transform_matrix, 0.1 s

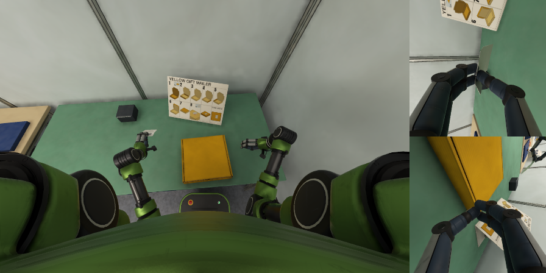R 427 -229 152, 18 80 -57, 13 56 82, 0, tips 0 -5 144, 12 4 146, -12 5 146. L 466 338 205, 93 9 -35, -35 -3 -94, 0, tips 0 6 143, 12 -7 146, -12 -7 146. Base. Head 0 62. Camera 97 0 893, 47 0 -88, 0 -100 0
right matrix: -0.975 0.126 0.184 0.427 0.223 0.560 0.798 -0.229 -0.003 0.819 -0.574 0.152; gripper: 0.000; thumb: 0.000 -0.005 0.144; index: 0.012 0.004 0.146; middle: -0.012 0.005 0.146
left matrix: 0.093 -0.349 0.932 0.466 -0.996 -0.034 0.086 0.338 0.002 -0.936 -0.351 0.205; gripper: 0.000; thumb: 0.000 0.006 0.143; index: 0.012 -0.007 0.146; middle: -0.012 -0.007 0.146
base: 0.000 0.000 0.000
head: -0.001 1.081

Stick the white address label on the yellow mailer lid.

right matrix: -0.975 0.125 0.185 0.427 0.223 0.561 0.798 -0.229 -0.004 0.819 -0.574 0.152; thumb: 0.000 -0.004 0.144; index: 0.012 0.002 0.146
left matrix: 0.091 -0.349 0.933 0.468 -0.996 -0.034 0.084 0.336 0.002 -0.937 -0.351 0.205; thumb: 0.000 0.000 0.141; index: 0.012 -0.001 0.143; middle: -0.012 0.000 0.143
